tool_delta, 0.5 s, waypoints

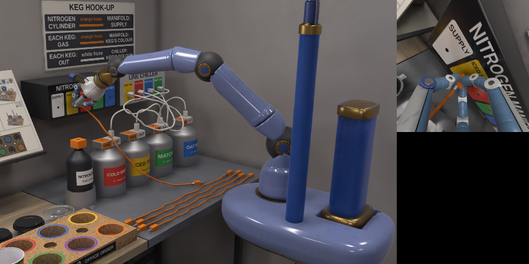R -438 361 1730, -69 59 43, 27 -34 90, 7, tips 0 -14 144, 5 2 141, -14 7 145. Base. Camera 702, 1 26 97, 100 -2 0

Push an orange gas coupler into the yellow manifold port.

R503503511500501500502t500521488i482491487m528485479 B500500500
